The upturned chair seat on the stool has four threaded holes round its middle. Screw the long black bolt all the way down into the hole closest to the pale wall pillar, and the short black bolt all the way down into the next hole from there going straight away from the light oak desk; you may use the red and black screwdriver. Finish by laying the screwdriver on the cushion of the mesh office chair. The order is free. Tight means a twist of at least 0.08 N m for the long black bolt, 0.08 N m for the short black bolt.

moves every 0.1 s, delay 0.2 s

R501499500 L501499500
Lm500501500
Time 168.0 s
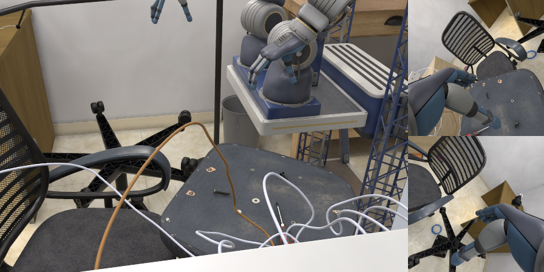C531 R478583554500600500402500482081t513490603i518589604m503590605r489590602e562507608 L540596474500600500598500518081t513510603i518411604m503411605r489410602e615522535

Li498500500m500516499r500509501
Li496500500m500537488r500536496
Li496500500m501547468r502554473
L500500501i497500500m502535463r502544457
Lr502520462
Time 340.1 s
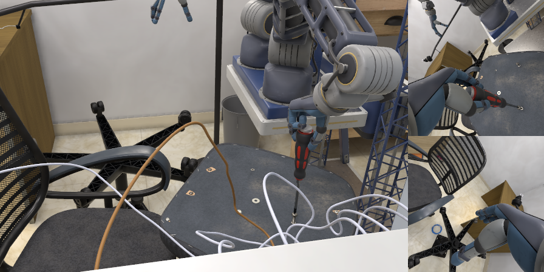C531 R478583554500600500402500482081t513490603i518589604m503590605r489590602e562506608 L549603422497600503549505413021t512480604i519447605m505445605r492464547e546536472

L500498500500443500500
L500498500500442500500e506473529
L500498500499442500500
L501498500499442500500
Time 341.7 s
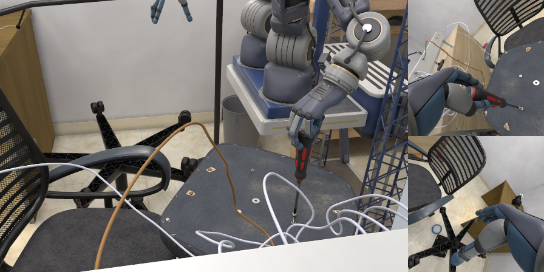C531 R478583554500600500402500482081t513490603i518589604m503590605r489590602e562506608 L549603421497600497595504531021t512480604i519447605m505445605r492464547e547519492

L502500502501558500500
L501500501501558500500
L501500500500558500500
L501500500500554500500
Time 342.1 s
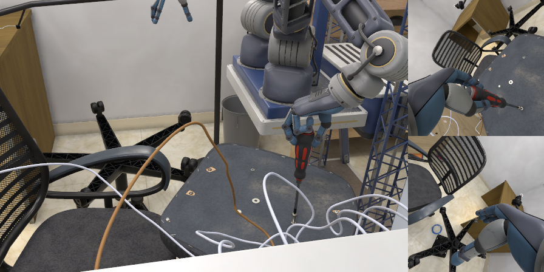C531 R478583554500600500402500482081t513490603i518589604m503590605r489590602e562506608 L549603422496600501584504447021t512480604i519447605m505445605r492464547e548530476

L501500501500533500500
L500500501500512500500
hold
hold
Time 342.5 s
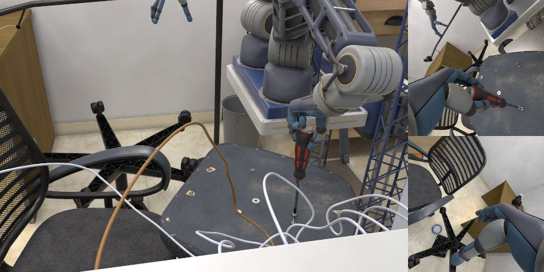C531 R478583554500600500402500482081t513490603i518589604m503590605r489590602e562506608 L549603422497600503547504412021t512480604i519447605m505445605r492464547e546536471

L501499500
L501498501500495500500
L501498501500475500500
L500498501500454500500e511483514
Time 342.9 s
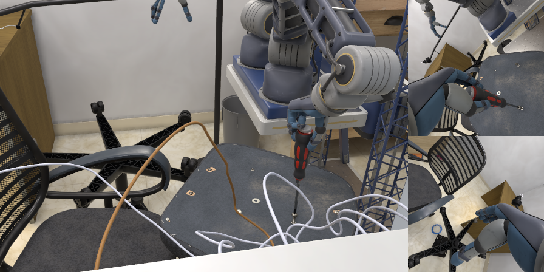C531 R478583554500600500402500482081t513490603i518589604m503590605r489590602e562506608 L549603422497600504549504413021t512480604i519447605m505445605r492464547e546536472

L500498500500444501500
L500498500499442501500
L500498500500442500500
L500498500500443500500
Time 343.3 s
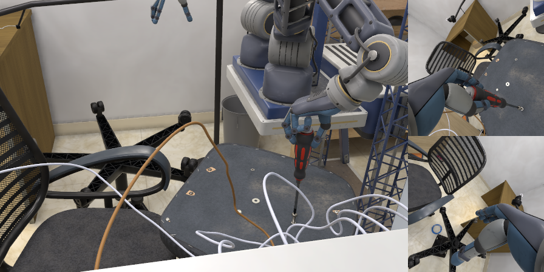C531 R478583554500600500402500482081t513490603i518589604m503590605r489590602e562506608 L549603421495600500596505471021t512480604i519447605m505445605r492464547e549527480

L500498500500443500500
L501499500500442500500
L501499500499442500500
L502499500499446500500
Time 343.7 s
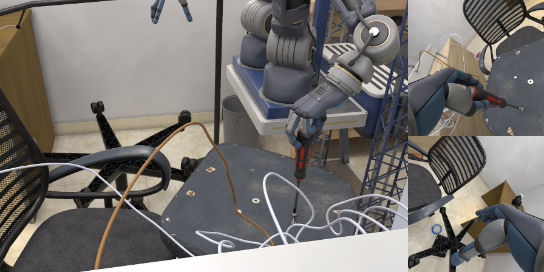C531 R478583554500600500402500482081t513490603i518589604m503590605r489590602e562506608 L549603421497600497583505555021t512480604i519447605m505445605r492464547e547516498

L502499500500467500500
L501500500500492499500
L501501499500523499500
L500500500500547500500
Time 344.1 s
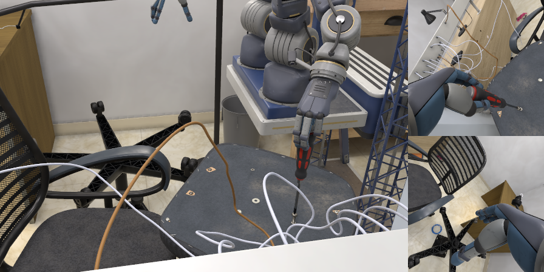C531 R478583554500600500402500482081t513490603i518589604m503590605r489590602e562506608 L549603421498600495547505588021t512480604i519447605m505445605r492464547e546512508

L501500501500557500500
L501500502500559500500
L502500502500559500500
L502500501500559501500
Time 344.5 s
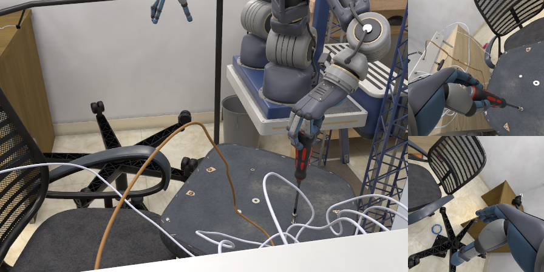C531 R478583554500600500402500482081t513490603i518589604m503590605r489590602e562506608 L549603421497600497595504531021t512480604i519447605m505445605r492464547e547519492

L502500501500558501500
L502500501500558500500
L501500501500558500500
L501500500501553500500m500515493
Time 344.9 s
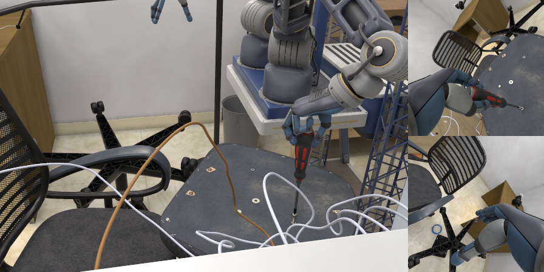C531 R478583554500600500402500482081t513490603i518589604m503590605r489590602e562506608 L549603422496600501584504446021t512480604i519447605m505445605r492464547e548530476

L501499500501533500500
L500498501500508500500
L500498501499478500500
L500498501499454500500e511482515
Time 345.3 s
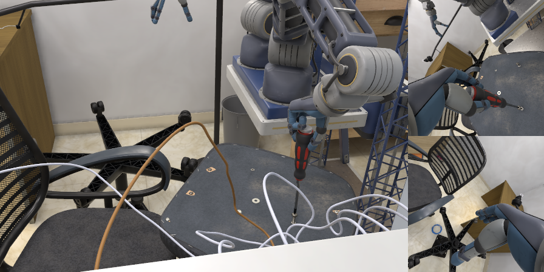C531 R478583554500600500402500482081t513490603i518589604m503590605r489590602e562506608 L549603422497600504549505413021t512480604i519447605m506445605r492464547e546536471

L500498500500443500500
L500498500500442500500
L500498500500442501500
L501498500500442501500
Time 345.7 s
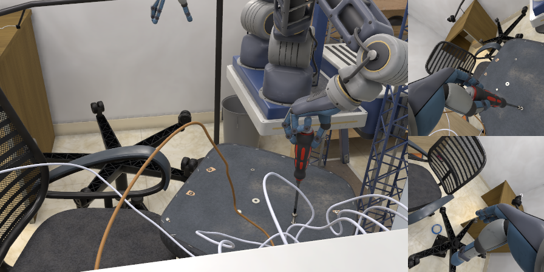C531 R478583554500600500402500482081t513490603i518589604m503590605r489590602e562506608 L549603421496600500596504471021t512480604i519447605m506445605r492464547e549527480

L501498500500442500500
L500499500500442500500
L501499500499443500500
L502499500500447500500
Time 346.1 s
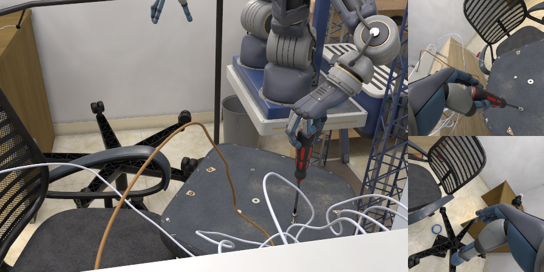C531 R478583554500600500402500482081t513490603i518589604m503590605r489590602e562506608 L549603421496600497583505555021t512480604i519447605m506445605r492464547e547516498

L501499500500466500500
L501500500499492499500
L501501500499523499500
L500500500500546499500
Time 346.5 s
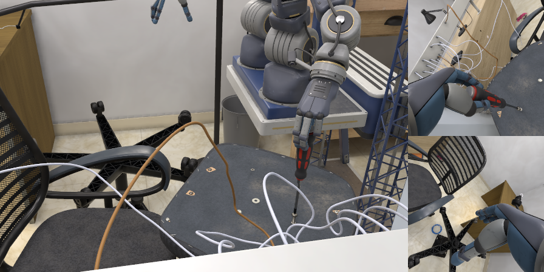C531 R478583554500600500402500482081t513490603i518589604m503590605r489590602e562506608 L549603421498600495547505588021t512480604i519447605m506445605r492464547e546512508

L501500500500557500500
L501500501500559500500
L502500502500559500500
L502500502501559500500
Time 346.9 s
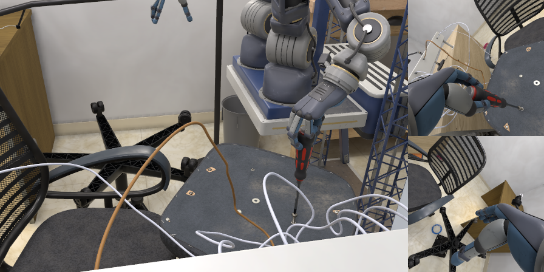C531 R478583554500600500402500482081t513490603i518589604m503590605r489590602e562506608 L549603421496600497595504531021t512480604i519447605m506445605r492464547e547519492

L502500501501558500500
L501500501500558500500
L501500501500558500500
L502500500501554500500
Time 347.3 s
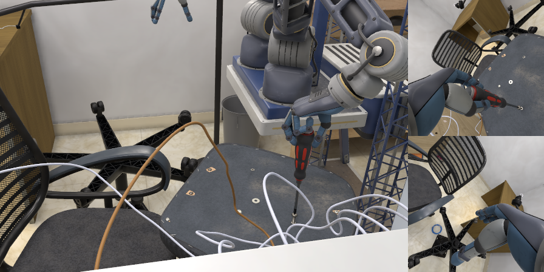C531 R478583554500600500402500482081t513490603i518589604m503590605r489590602e562506608 L549603422496600501584504447021t512480604i519447605m506445605r492464547e548530476

L501500500501534500500
hold
hold
hold
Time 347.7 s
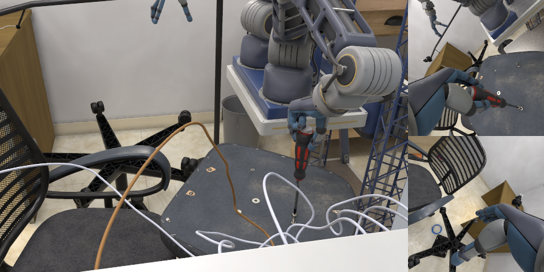C531 R478583554500600500402500482081t513490603i518589604m503590605r489590602e562506608 L549603422497600504547505412021t512480604i519447605m506445605r492464547e546536471

L501499501
L501498501500496500500
L500498501500476500500
L500498500499454501500t503478493i499507498e511482514
L500498500499444501500
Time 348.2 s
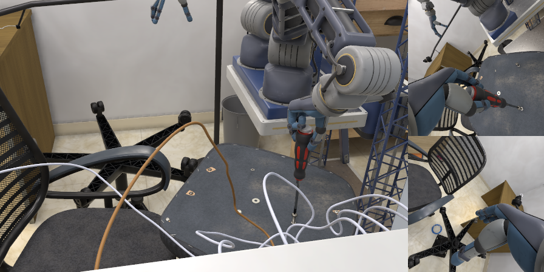C531 R478583554500600500402500482081t513490603i518589604m503590605r489590602e562506608 L549603422497600504553505415021t512480604i519447605m506445605r492464547e546535472

L500498500500442500500
L500498500500442500500
L501498500500442501500
L501498500500443501500
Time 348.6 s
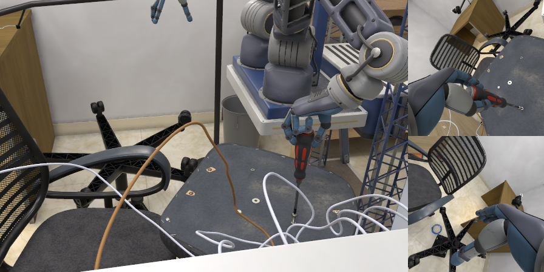C531 R478583554500600500402500482081t513490603i518589604m503590605r489590602e562506608 L549603421496600500598504482021t513480604i519447605m506445605r492464547e548524484

L500499500500443500500
L501499500500442499500
L502499500500446500500
L502499500499466500500
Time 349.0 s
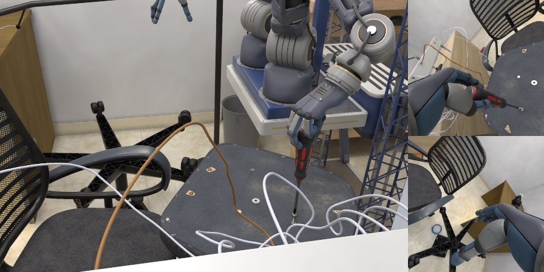C531 R478583554500600500402500482081t513490603i518589604m503590605r489590602e562506608 L549603421497600496577505564021t513480604i519447605m506445605r492464547e546514503

L501501500499492499500
L500501500500523499500t500478493i499507498
L500500500500547500500
L501500500500557500500
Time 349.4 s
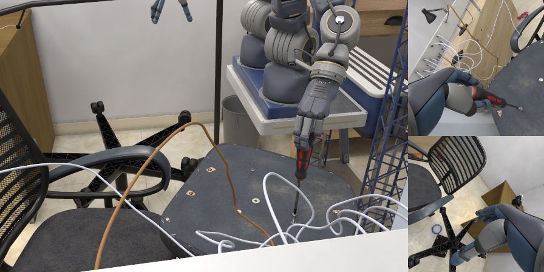C531 R478583554500600500402500482081t513490603i518589604m503590605r489590602e562506608 L549603421498600495551505586021t514480604i519447605m506445605r492464547e546513506

L501500501500559500500
L502500502500559500500
L502500502500559500500
L502500501501559500500
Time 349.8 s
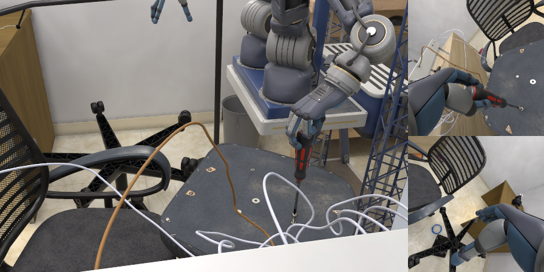C531 R478583554500600500402500482081t513490603i518589604m503590605r489590602e562506608 L549603421496600498598504521021t513480604i519447605m506445605r492464547e547522487

L502500501501558500500
L502500501500557501500
L502500501500554501500
L501499500500534500500
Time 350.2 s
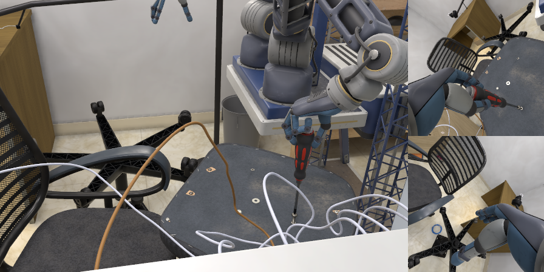C531 R478583554500600500402500482081t513490603i518589604m503590605r489590602e562506608 L549603422496600502578504438021t513480604i519447605m506445605r492464547e547533474

L500498500500508500500
L500498501500477500500e508491506
L500498501500454500500
L500498501500444500500
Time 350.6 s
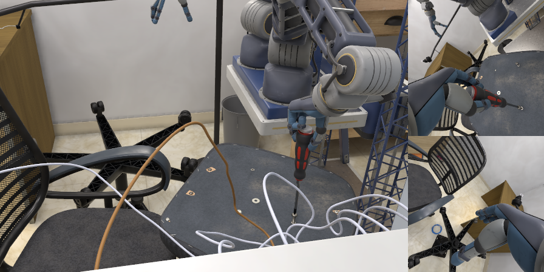C531 R478583554500600500402500482081t513490603i518589604m503590605r489590602e562506608 L549603422497600503552504415021t513480604i519447605m506445605r492464547e547534472

L500498500500442500500
L500498500500442501500
L501498500499442501500
L501498500500442500500
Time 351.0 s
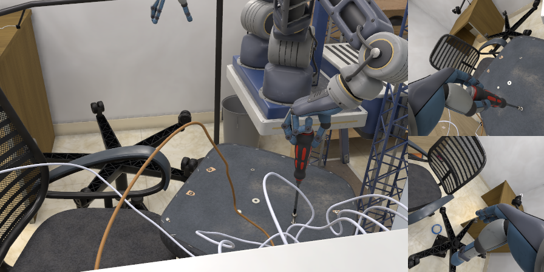C531 R478583554500600500402500482081t513490603i518589604m503590605r489590602e562506608 L549603421496600500598504482021t513480604i519447605m506445605r492464547e548524484

L501499499500442500500
L501499499500442500500
L501499500500446500500
L501500500499467500500
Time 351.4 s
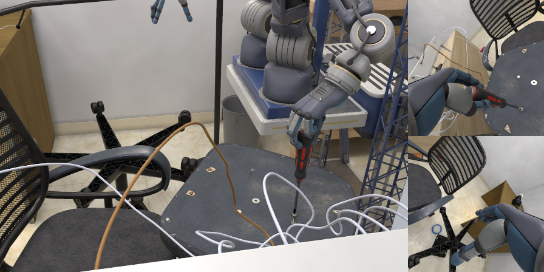C531 R478583554500600500402500482081t513490603i518589604m503590605r489590602e562506608 L549603421497600496577505564021t513480604i519447605m506445605r492464547e546514502

L501500500499493499500
L501500500500523499500
L500500500500546499500
L501500501500556500500
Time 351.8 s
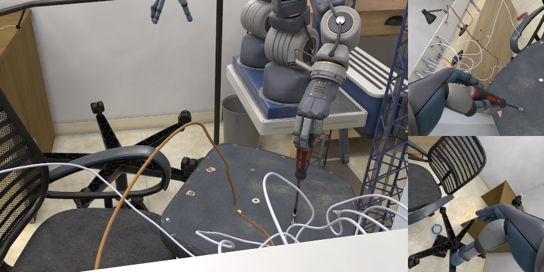C531 R478583554500600500402500482081t513490603i518589604m503590605r489590602e562506608 L549603421498600495551505586021t513480604i519447605m506445605r492464547e546513506

L501500502500559500500
L502500501500559500500
L502500501500559501500
L502500501501558501500
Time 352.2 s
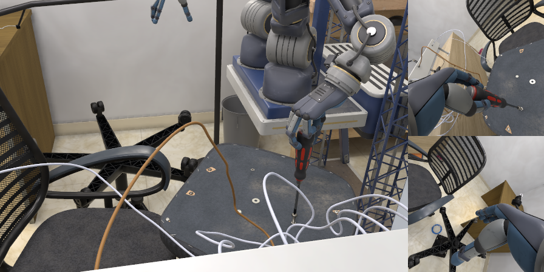C531 R478583554500600500402500482081t513490603i518589604m503590605r489590602e562506608 L549603421496600497598504520021t513480604i519447605m506445605r492464547e547522487

L502500501501558500500
L501500501500558500500
L501500501500553500500
L501500500500533500500
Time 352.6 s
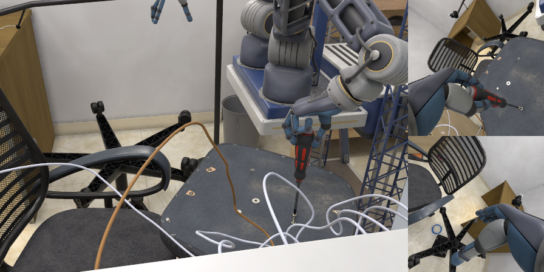C531 R478583554500600500402500482081t513490603i518589604m503590605r489590602e562506608 L549604422496600502578504437021t513480604i519447605m506445605r492464547e547533474

L500500500500512500500
hold
hold
L501499501
